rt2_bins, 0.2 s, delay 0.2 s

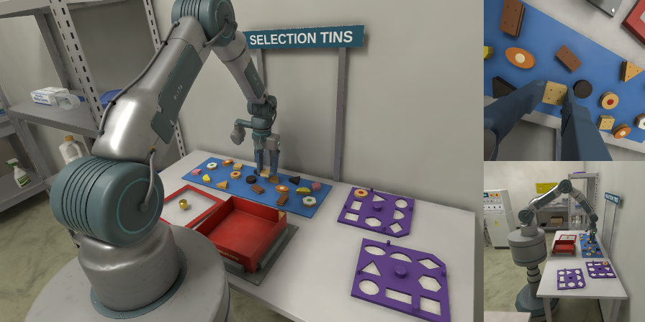R 638 -30 58, 1 9 -100, 9 99 9, 33. Base. Camera -234 -356 611, 80 37 -48, 36 -93 -11

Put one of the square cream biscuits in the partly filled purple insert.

0 114 94 128 127 127 125 168 128 128 128
